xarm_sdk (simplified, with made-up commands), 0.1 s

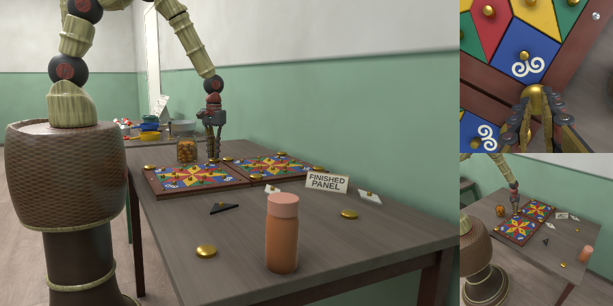R 539 110 60, 0 0 -100, -78 63 0, 13. Base. Camera 524 -1207 371, 6 97 -23, 100 -6 0
arm.set_servo_cartesian([539.5, 110.0, 59.9, 180.0, -0.2, -128.9])
arm.set_gripper_position(81)
base.move(0.0, 0.0, 0.0)

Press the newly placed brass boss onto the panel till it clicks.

arm.set_servo_cartesian([538.6, 109.5, 50.6, 180.0, -0.2, -128.9])
base.move(-0.1, 0.2, 0.0)
